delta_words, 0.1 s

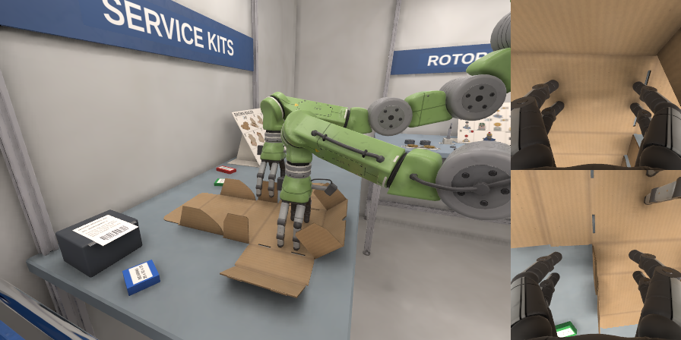R 49 291 709, -4 99 -9, -38 -10 -92, 99, tips 18 -58 147, 18 57 147, -18 68 147, -18 -68 147. L 96 331 522, -1 100 1, -38 0 -92, 109, tips 19 62 147, 18 -63 146, -18 -59 146, -18 65 147. Base. Camera 1207, 0 31 95, 100 2 0

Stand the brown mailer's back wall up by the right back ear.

R left 2 down 1 away 1 tipaway 0 open 3t500497500i500503500m500495500r500505500 L right 2 down 18 near 3 tipaway 0 close 3t500499501i500501501m500497500r500499500 B500500500
